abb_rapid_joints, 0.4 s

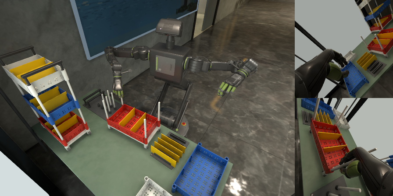R joints 72 78 -75 132 71 -54 21, 397 -226 211, 6 0 -100, 80 60 4, 2, tips 12 35 124, 24 53 125, 6 50 123, -10 43 56, -22 42 51. L joints 103 123 -70 117 127 -67 -29, 281 453 402, 36 -17 -92, -83 40 -39, 16, tips 15 -31 124, 24 -62 125, 6 -62 125, -10 -40 66, -21 -39 59. Torso joints 287. Base. Camera 1128 451 1002, -66 -39 -64, -50 87 -2
T_ROB_R: MoveAbsJ [72.0,77.7,-74.7,131.8,70.7,-53.9,21.0], vmax, fine, tool0;
T_ROB_R: g_MoveTo 1.8;
T_ROB_R: Set_thumb [11.8,34.6,124.2];
T_ROB_R: Set_index [24.1,53.1,125.0];
T_ROB_R: Set_middle [6.2,49.9,122.6];
T_ROB_R: Set_ring [-10.3,43.1,55.9];
T_ROB_R: Set_little [-22.1,41.7,50.7];
T_ROB_L: MoveAbsJ [102.6,122.9,-70.4,116.6,126.7,-67.0,-29.1], vmax, fine, tool0;
T_ROB_L: g_MoveTo 16.4;
T_ROB_L: Set_thumb [15.0,-30.9,124.2];
T_ROB_L: Set_index [23.6,-62.3,125.1];
T_ROB_L: Set_middle [6.2,-62.3,124.8];
T_ROB_L: Set_ring [-9.7,-40.1,65.8];
T_ROB_L: Set_little [-21.4,-39.4,59.2];
Set_torso [287.3];
Set_base [0.0,0.0,0.0];

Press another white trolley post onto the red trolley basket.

T_ROB_R: MoveAbsJ [71.9,77.7,-74.7,132.0,70.7,-54.1,21.9], vmax, fine, tool0;
T_ROB_R: g_MoveTo 6.2;
T_ROB_R: Set_thumb [11.6,31.4,124.0];
T_ROB_R: Set_index [24.2,56.3,125.0];
T_ROB_R: Set_middle [6.2,53.2,122.8];
T_ROB_R: Set_ring [-10.4,43.2,55.6];
T_ROB_R: Set_little [-21.7,41.7,50.7];
T_ROB_L: MoveAbsJ [91.7,113.0,-64.5,113.2,110.2,-58.5,-7.2], vmax, fine, tool0;
T_ROB_L: g_MoveTo 34.2;
T_ROB_L: Set_thumb [15.0,-21.9,124.2];
T_ROB_L: Set_index [23.6,-71.3,125.1];
T_ROB_L: Set_middle [6.2,-71.3,124.8];
T_ROB_L: Set_ring [-9.7,-40.0,65.7];
T_ROB_L: Set_little [-21.2,-39.4,58.6];
Set_base [0.1,0.2,0.0];
